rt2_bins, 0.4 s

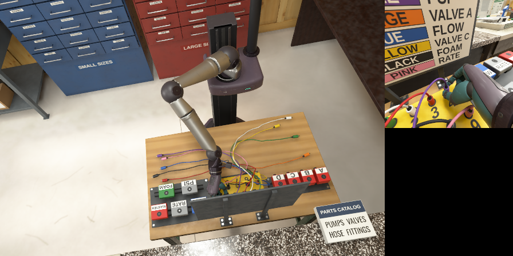R 658 -125 94, 49 42 -76, 71 -70 8, 4, tips 15 33 124, 16 59 126, 6 45 65, -10 42 57, -21 41 52. Base. Camera 1012 -174 1408, -51 -4 -86, 12 99 -12

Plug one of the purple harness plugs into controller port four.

0 128 128 123 128 128 128 255 128 128 128 128 128 128 128 128 128 128 128 128 128 128 128 128 128 128
